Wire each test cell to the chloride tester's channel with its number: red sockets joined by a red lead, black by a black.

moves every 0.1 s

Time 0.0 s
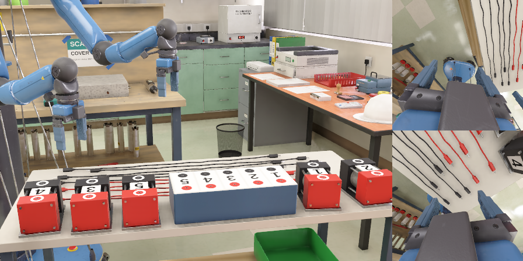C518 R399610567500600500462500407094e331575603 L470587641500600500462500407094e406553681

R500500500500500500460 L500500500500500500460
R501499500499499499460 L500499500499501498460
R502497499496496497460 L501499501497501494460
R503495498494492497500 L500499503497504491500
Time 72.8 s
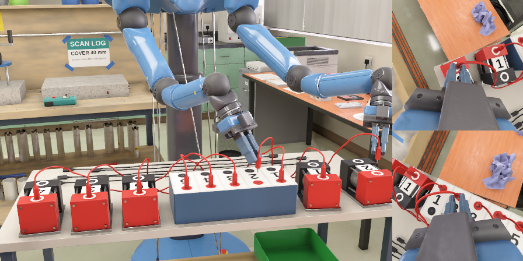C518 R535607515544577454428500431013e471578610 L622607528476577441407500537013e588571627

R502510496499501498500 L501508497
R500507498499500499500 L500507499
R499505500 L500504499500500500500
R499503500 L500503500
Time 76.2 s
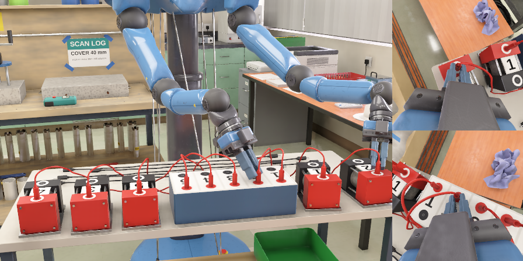C518 R535616514544577454427500431013e471579610 L622617527477577440407500536013e588571627

hold
R500500501500500500510 L499500500500501500512
R500500501500500500509
hold
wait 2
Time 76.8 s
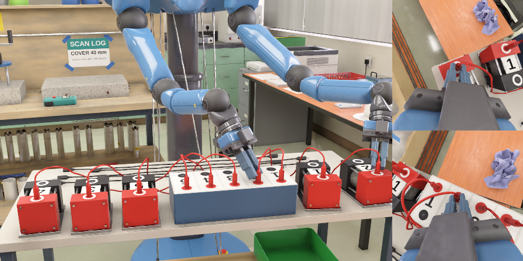C518 R535616514544577454427500431013e471579610 L622617527477577440407500537013e588571626

hold
hold
hold
hold
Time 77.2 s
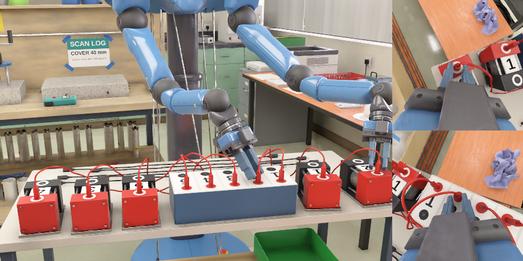C518 R535617514544578454427500431022e471579610 L622617527476577441407500537025e588571626

hold
R496495503 L501495504
R490486508500499500500 L501486511
R481481514501497504500 L498481518503502496500
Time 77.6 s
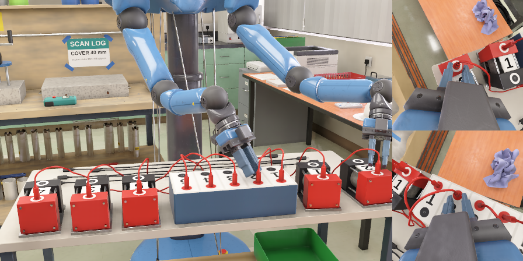C518 R534614515544578455428500431022e469581611 L622615529476577441407500537025e588573628

R472481518503495511500 L495481522506506491500
R463482519505493515500 L491483522508508489500
R457485520505492516500 L489486522509509488500
R453488520504492515500 L486488523509509487500
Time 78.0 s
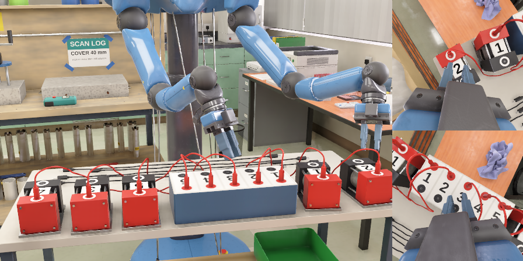C518 R518606524532587463436491424022e466584612 L619607539484586451412510547025e584579630

R451489519503493514500 L483489525508509487500
R449491519500494513500 L480490525507509486500
R448493518496494511500 L478492525505508486500
R448495517494494510500 L477494525503507485500
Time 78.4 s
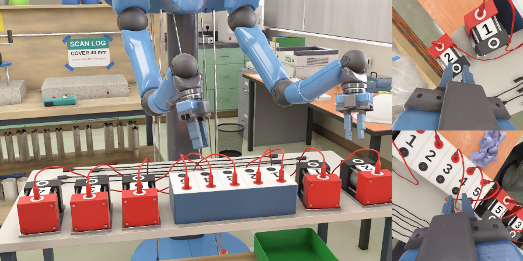C518 R497602532519592465446479418022e459590616 L611603550497592461423523559025e576587633

R448496515493495511500 L477495523502507484500
R447498514492495512500 L477497522501507484500
R447499514493495513500 L476498522501507484500
R447500515495495515500 L475500522502508484500
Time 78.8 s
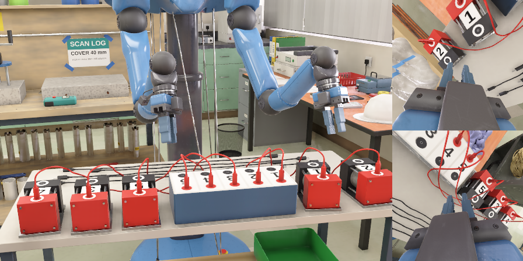C518 R474600539506589455457462418022e451599624 L601601560516591461437540567025e565597640

R446502515496495516500 L475501521503508485500
R446504514498495517500 L475503521505508485500
R447505514501496518500 L474505521507508486500
R449506514503496519500 L474506520507507486500
